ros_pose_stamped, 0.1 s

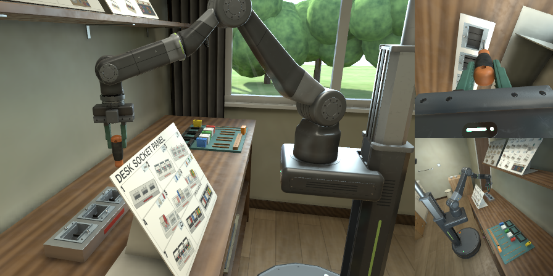R 669 242 225, 0 0 -100, -94 -33 0, 31. Base. Camera 216 1049 541, 20 -93 -32, -98 -21 0
pose: {position: {x: 0.6691, y: 0.2416, z: 0.2252}, orientation: {x: -0.817, y: 0.577, z: 0.000, w: 0.002}}
gripper: {position: 0.0308}
base: {forward: 0.0000, left: 0.0000, turn_left: 0.000}

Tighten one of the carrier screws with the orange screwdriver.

pose: {position: {x: 0.6697, y: 0.2417, z: 0.2222}, orientation: {x: -0.643, y: 0.766, z: 0.000, w: 0.001}}
gripper: {position: 0.0214}
